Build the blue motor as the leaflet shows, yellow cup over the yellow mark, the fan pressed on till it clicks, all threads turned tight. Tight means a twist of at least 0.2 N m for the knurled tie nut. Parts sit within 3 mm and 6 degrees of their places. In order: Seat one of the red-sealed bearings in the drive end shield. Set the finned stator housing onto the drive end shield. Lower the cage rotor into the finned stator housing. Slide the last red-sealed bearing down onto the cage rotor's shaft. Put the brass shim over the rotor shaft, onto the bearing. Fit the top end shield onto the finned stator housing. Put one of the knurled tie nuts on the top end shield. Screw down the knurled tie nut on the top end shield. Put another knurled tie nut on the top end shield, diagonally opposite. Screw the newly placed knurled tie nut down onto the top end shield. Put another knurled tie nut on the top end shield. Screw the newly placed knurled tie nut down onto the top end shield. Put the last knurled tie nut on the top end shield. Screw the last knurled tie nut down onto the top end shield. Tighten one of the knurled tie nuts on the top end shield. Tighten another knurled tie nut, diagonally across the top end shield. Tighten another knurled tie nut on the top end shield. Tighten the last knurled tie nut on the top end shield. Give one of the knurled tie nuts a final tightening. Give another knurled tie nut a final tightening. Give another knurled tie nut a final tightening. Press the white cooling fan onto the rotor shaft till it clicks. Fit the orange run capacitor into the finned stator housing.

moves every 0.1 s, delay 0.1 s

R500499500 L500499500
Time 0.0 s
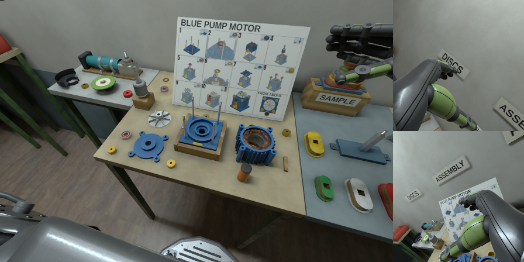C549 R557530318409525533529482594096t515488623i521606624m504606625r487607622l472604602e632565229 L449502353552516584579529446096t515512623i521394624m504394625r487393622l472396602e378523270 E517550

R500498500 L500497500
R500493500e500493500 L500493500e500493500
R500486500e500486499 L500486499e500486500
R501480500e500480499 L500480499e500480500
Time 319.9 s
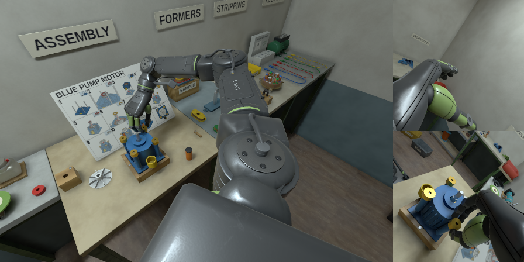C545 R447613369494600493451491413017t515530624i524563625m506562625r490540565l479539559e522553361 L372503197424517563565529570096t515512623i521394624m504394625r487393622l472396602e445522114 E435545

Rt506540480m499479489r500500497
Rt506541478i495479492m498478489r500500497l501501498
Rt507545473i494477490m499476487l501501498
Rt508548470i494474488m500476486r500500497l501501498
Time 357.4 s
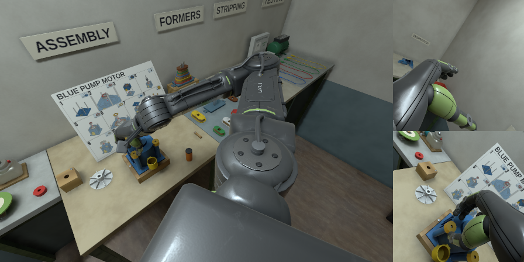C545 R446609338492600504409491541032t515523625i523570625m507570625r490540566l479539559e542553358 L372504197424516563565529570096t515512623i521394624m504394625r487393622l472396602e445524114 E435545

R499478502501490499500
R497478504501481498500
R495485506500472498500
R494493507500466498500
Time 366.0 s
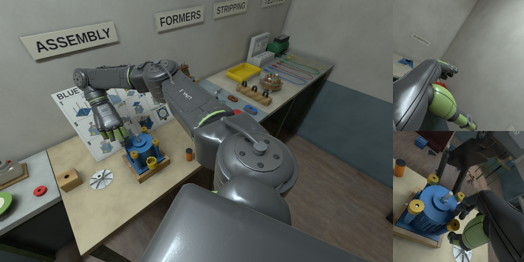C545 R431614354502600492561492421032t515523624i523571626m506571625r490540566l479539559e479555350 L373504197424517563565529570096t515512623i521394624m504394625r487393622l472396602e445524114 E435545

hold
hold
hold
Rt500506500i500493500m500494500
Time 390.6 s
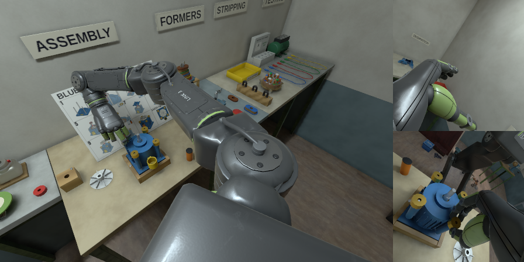C545 R431615354502600493565493424013t516532623i530559624m510562625r490540561l479540555e479556350 L373504197424517563565529570096t515512623i521394624m504394625r487393622l472396602e446524114 E435545

Rt507547471i489479490m495476487l500501498
R502498500500501500500t508544474i492478490m498478488r500501497l500501498
R502498499500508500500t509542476i492479490l500501498
R502498499500515500500t508538479i489484493m499480490l500501498
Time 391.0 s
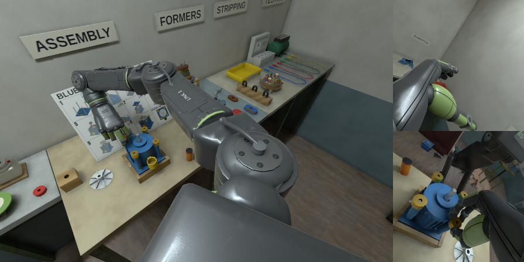C545 R431615355502600493563493423011t513534623i531556624m506563625r490541558l478541553e479556349 L373504197424517563565529570096t515512623i521394624m504394625r487393622l472396602e446524113 E435545

R502498499500517500500t509535483i490487494m500482491r500501499
R501498498500517500500t511533485e512498505
R500499498500511501500t513533484r499502499
Rt515534484
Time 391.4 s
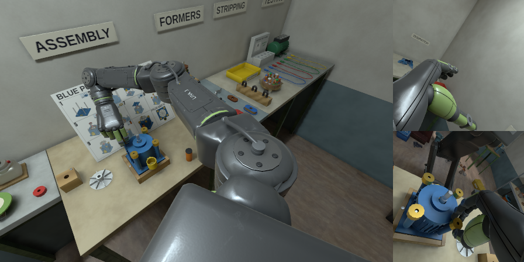C545 R431615355501600492543492410015t509532623i524561625m507564625r490542556l478542551e483557352 L373504197424516563565529570096t515512623i521394624m504394625r487393622l472396602e445524113 E435545

R500499499500502500500
Rt514539479i497478490m498480490
Rt514541476i497476489m498479489
R501498500500500500500t517541476
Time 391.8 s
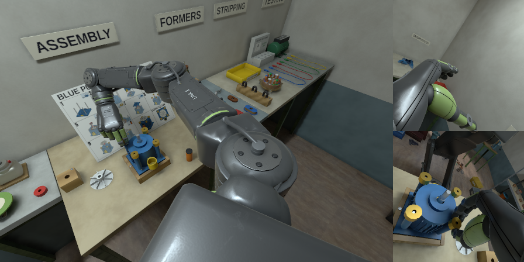C545 R431615355500600492541492409014t512533623i525562625m508562625r490543556l478542551e484557353 L373505197425517563565529570096t515512623i521394624m504394625r487393622l472396602e445524114 E435545

Rt522541476
Rt521540477
Rt520540476
Rt512537478i488483492m495481490
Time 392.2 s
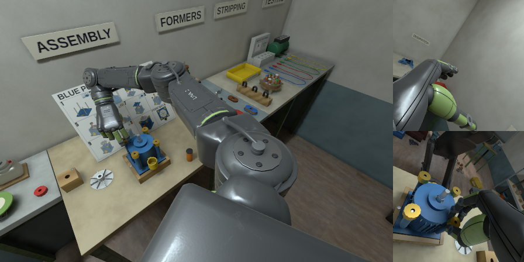C545 R431615354501600491542492410000t535544619i531557623m509561624r490543556l478542551e484557353 L373505197424517563565529570096t515512623i521394624m504394625r487393622l472396602e445524114 E435545

Rt499520484i490483491m496483490
Rt494515488i492483492m497486491
Rt493508494i497482491
R497498506t494504497i499483492m500487491
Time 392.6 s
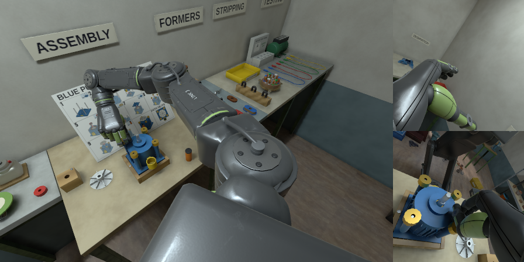C545 R431616354501600491542492410000t535570602i520555623m506555622r490543556l478542551e483557353 L372505197424516563565529570096t515512623i521394624m504394625r487393622l472396602e444524114 E435545

hold
hold
hold
R498496506t498503498i499488495m500491495
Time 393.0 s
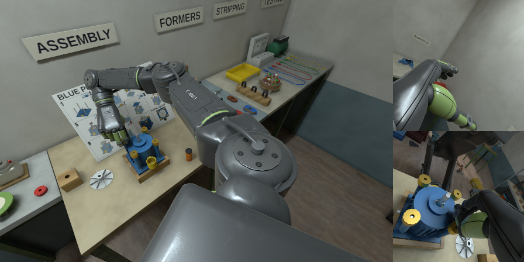C545 R431616354502600491542492410000t534570602i521555623m505554621r490543556l478542551e483557354 L372505197424516563565529570096t515512623i521394624m504394625r487393622l472396602e444524115 E435545

R498493506t500500499i499497499m500497499
R498489507t501498500i499502500m500501500
R498486506500500500500t501495501i499503499m501502499
R499487504t499491504i499504499m501504499
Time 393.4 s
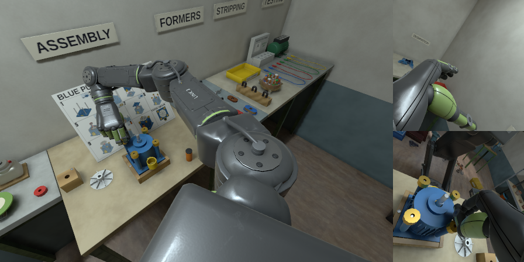C545 R431613355501600492542492409000t535569602i520558623m504558623r490543556l478542551e484556353 L372505197424516563565529570096t515512623i521394624m504394625r487393622l472396602e445524114 E435545

R501491501t496473516i500512502m501510502r500499502l500500503
Rt490469518i502510502m501511503r500498506l500499504
Rt488469516m501509503r500498505l501498506
Rt487478509i503503501r501497504l501499503
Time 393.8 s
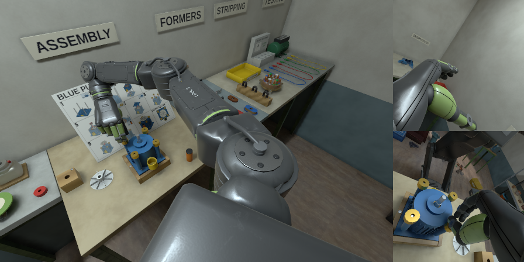C545 R432610355501600492542492410015t527538620i521569625m506567624r490541560l478540555e484555353 L373505197424516563565529570096t515512623i521394624m504394625r487393622l472396602e445524114 E435545

Rt490486504m501503501r500498503l500500502
R500499500499500500500t493493501i502501500r500499503l500500502
Rt496496500i501500500
hold
